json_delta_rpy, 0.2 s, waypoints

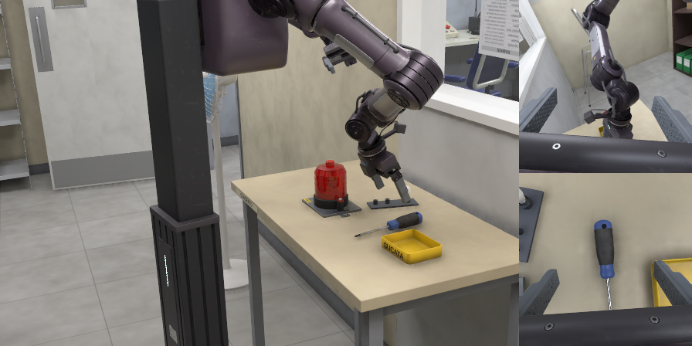R 414 -129 890, 42 -5 -91, -12 -99 0, 110. L 420 38 1210, -41 -90 -17, -82 44 -36, 110. Base. Camera -651 -1378 1476, 45 84 -31, 87 -49 -5

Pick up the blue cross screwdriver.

{"right": {"position": {"x": 0.1, "y": 0.6, "z": -21.2}, "rotation": {"roll": 0.0, "pitch": 0.0, "yaw": 0.5}, "grip": 0.64}, "left": {"rotation": {"roll": 0.0, "pitch": -0.1, "yaw": 0.0}}}
